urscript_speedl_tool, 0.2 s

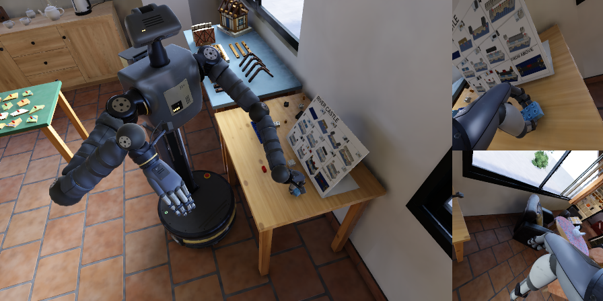R -200 655 438, 0 100 0, 75 0 -67, 96, tips 15 -12 123, 21 106 124, 4 106 125, -13 107 122, -28 104 102. L 235 1048 705, 0 100 0, -77 0 -64, 27, tips 15 -24 124, 23 -67 126, 6 -66 126, -10 -40 62, -21 -39 56. Base. Camera 1075, -6 73 68, 100 8 0

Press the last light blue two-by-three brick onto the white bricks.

speedl(in_tool([0.000, 0.000, 0.000, 0.00, 0.00, 0.00]), a=5) # right
rq_move(0) # right
set_thumb([0.000, 0.000, 0.000]) # right
set_index([0.000, 0.000, 0.000]) # right
set_middle([0.000, 0.000, 0.000]) # right
set_ring([0.000, 0.000, 0.000]) # right
set_little([0.000, 0.000, 0.000]) # right
speedl(in_tool([0.010, 0.065, -0.131, 0.00, 0.00, 0.00]), a=5) # left
rq_move(222) # left
set_thumb([0.000, 0.000, 0.000]) # left
set_index([0.000, 0.000, 0.000]) # left
set_middle([0.000, 0.000, 0.000]) # left
set_ring([0.000, 0.000, -0.006]) # left
set_little([0.000, -0.005, -0.009]) # left
set_base([0.000, 0.000, 0.00])
